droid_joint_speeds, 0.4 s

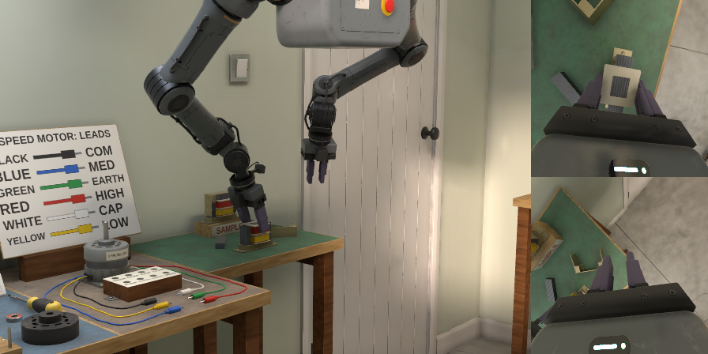R joints 40 61 -85 115 -54 -56 -17, 339 -314 168, 28 -19 -94, -57 -82 0, 26. L joints 42 14 -93 76 -41 -26 -139, 335 -54 65, 0 -35 -94, -100 0 0, 56. Torso joints 658. Base. Camera -1145 1439 507, 69 -71 -14, -72 -69 0

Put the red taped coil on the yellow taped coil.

[0.00, 0.00, 0.00, 0.00, 0.00, 0.00, 0.00, 0.72, -0.01, -0.01, -0.01, -0.04, 0.03, 0.02, -0.03, 0.23, 0.000, 0.000, 0.000, 0.000]
